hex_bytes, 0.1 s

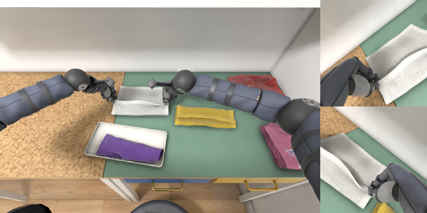R 24 539 452, -13 99 -9, -14 7 99, 0, tips 14 42 125, 19 50 125, 4 52 126, -13 47 122, -28 49 109. L -215 539 461, 13 99 -8, -14 -7 -99, 0, tips 15 -42 124, 24 -53 126, 4 -45 124, -13 -47 122, -28 -49 109. Base. Head 5 52. Camera 1401, 0 79 62, 100 0 0

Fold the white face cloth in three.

7ED85383085E80280CFFF8008008008008008008008008008008008008008008007EB7AD82E7A38007F3FFF800800800800800800800800800800800800800800800800800800800800
